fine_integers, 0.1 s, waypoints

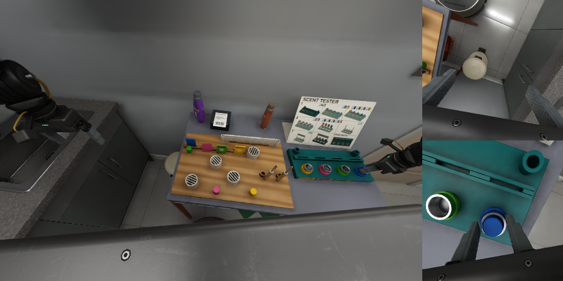R 346 -780 75, 16 7 -98, 40 -92 0, 41. L 415 394 337, 0 0 -100, 4 100 0, 110. Base. Camera 122 -6 713, 57 -4 -82, -8 -100 0
34649,-78015,7515,-30263,-6322,-2744,4098,41455,39431,33738,-688,-31403,-40,11000,0,0,0

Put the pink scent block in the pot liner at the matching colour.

34698,-77588,9878,-30334,-6122,-2691,4098,41492,39498,33746,-689,-31405,-38,11000,-2,0,-2
